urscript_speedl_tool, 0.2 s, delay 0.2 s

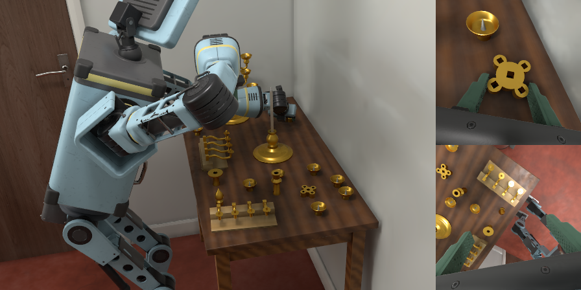R -40 672 1334, 0 100 0, -59 0 -81, 110. L 215 1037 1997, 22 71 67, 95 0 -31, 58. Base. Camera 1055, -4 50 87, 100 8 0

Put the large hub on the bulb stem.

speedl(in_tool([0.000, 0.000, 0.000, 0.00, 0.00, 0.00]), a=5) # right
rq_move(0) # right
speedl(in_tool([0.060, 0.002, -0.077, -0.11, 0.00, 0.10]), a=5) # left
rq_move(144) # left
set_base([0.000, 0.000, 0.00])
